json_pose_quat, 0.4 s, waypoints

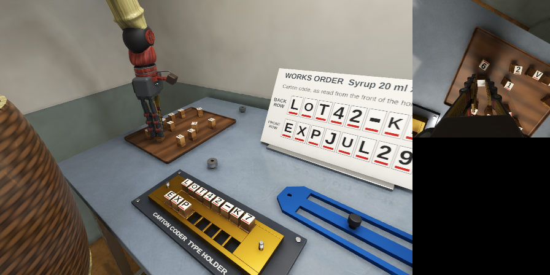R 539 -59 47, 0 0 -100, 100 7 0, 19. Base. Camera -24 -451 370, 81 33 -49, 32 -94 -9
{"arm": {"position": [0.539, -0.059, 0.047], "rotation": [0.001, -0.681, -0.732, 0.002], "gripper": 0.019}, "base": [0.000, 0.000, 0.000]}

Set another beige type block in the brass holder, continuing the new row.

{"arm": {"position": [0.535, -0.062, 0.082], "rotation": [0.000, -0.682, -0.731, 0.002], "gripper": 0.011}}
